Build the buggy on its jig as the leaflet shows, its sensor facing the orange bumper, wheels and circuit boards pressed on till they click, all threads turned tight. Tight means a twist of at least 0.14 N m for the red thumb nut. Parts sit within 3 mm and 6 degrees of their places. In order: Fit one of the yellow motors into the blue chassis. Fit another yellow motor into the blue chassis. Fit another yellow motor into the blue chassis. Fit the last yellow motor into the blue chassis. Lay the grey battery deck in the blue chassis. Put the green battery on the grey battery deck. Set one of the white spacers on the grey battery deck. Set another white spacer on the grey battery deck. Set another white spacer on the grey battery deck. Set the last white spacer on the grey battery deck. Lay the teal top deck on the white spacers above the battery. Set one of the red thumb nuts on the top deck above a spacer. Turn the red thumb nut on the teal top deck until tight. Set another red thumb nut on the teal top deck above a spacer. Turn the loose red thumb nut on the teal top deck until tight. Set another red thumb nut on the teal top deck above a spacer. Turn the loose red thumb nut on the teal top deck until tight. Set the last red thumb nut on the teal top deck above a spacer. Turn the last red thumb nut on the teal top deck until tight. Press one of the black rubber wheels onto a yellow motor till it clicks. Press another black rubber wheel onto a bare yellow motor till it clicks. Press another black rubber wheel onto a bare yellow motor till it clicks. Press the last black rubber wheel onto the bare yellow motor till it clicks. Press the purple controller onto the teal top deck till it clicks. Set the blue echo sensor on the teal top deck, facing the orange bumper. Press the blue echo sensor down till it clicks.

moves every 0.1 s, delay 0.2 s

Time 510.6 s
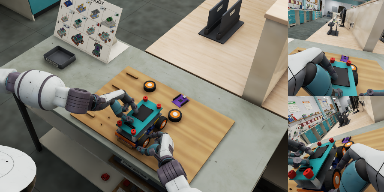C547 R497778441434556549560500580033t521521653i521594654m509555579e549746282 L483761463563575480467503406015t522467653i523417655m509446593e330729484

Rt500527494i503473494
R503501500t500509499i501490499
R504501499t500499500i499500500
R504501499499500500500i500501500
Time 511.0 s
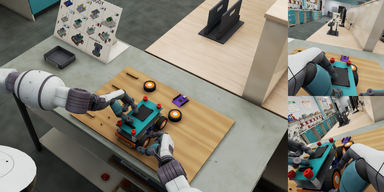C547 R497778441434556549560500580034t521521653i522594654m509555579e549746283 L483761463563575480467503406015t522467653i523417655m509446593e330729484

hold
Rt499500500i500500499
Rt499497500i500502500
Rt500493500i500506500m500499504
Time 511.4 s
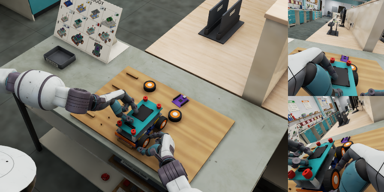C547 R497778441434557549560501580037t521519653i522597655m509555579e549746282 L483761463563575480467503406015t522467653i523417655m509446593e330729484

Rt501490499i500511500m500499508
Rt501494500i500507500m500498509
Rt500498500i499502500m500500508 Li496491502
Rt500501500m500501506
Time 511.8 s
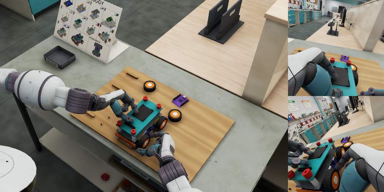C547 R498778441434557549560501580048t521511653i522605654m509554585e549746282 L483761463563575480467503406015t522467653i523417655m509446593e330729484

Rm500501504
Li496491501
hold
hold
R506499498 L502510502i496490500
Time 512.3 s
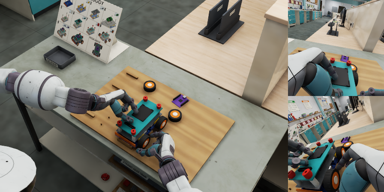C547 R497778441434557549560501580048t521511653i521605654m509554592e549746282 L483761463563575480467503406015t522467653i523417656m509446593e330729484

R511495494 L502506502t500501500
R514485492 L501496502t499504501i495486500
R512477492 L501486502t500508500i495482499
R508474492500498497500 L502475503500501501500t500510500i496486498e504484499
